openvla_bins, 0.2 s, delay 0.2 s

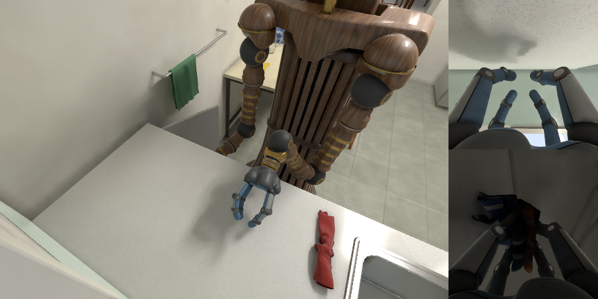R -351 344 1103, -63 73 -28, -66 -69 -30, 12, tips 0 -14 179, 22 2 179, 4 18 179, -17 0 180. L 73 225 743, -43 89 -13, 79 44 43, 48, tips 0 34 179, 34 0 179, 0 -34 179, -33 0 179. Camera 1701, 0 -67 -75

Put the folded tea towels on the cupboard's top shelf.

127 127 132 129 130 129 0 128 128 128 128 128 128 128 128 128 128 128 128 128 128 128 128 128 128 62 128 128 128 128 128 128 128 128 128 128 128 128
